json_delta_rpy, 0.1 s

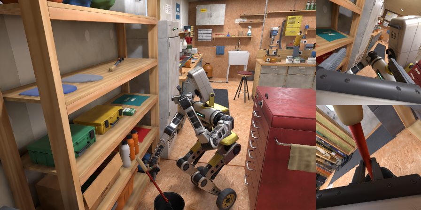R 537 -12 442, 48 85 -20, 66 -50 -55, 17. L 335 60 1114, -48 -87 -7, -87 47 13, 110. Camera 1120 1172 1539, -45 -83 -34, -88 48 -2

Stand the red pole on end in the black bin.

{"right": {"position": {"x": 0.0, "y": 0.1, "z": -9.6}, "grip": 0.00}, "left": {"position": {"x": 0.1, "y": 0.0, "z": -10.0}}}
